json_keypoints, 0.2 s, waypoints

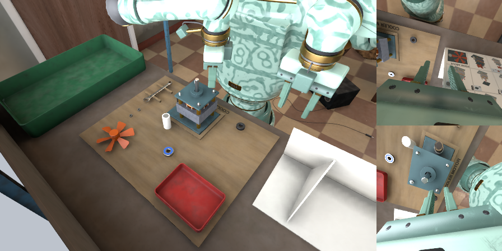R 357 28 977, 0 0 -100, -82 -57 0, 24. L 353 260 1010, 1 0 -100, -1 100 0, 46. Base. Camera 777 321 1375, -47 -44 -76, -66 75 -3
{"right": {"points": [357.1, 28.8, 1097.3, 375.0, 40.8, 977.3, 338.8, 15.9, 977.4]}, "left": {"points": [351.6, 259.9, 1130.3, 352.3, 292.9, 1010.3, 353.1, 227.2, 1010.2]}, "base": [0.0, 0.0, 0.000]}

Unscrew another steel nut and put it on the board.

{"right": {"points": [358.2, 37.5, 1095.9, 377.8, 48.7, 976.0, 339.9, 26.4, 975.8]}, "left": {"points": [351.2, 259.9, 1130.1, 351.9, 292.7, 1010.2, 352.7, 227.1, 1010.1]}}
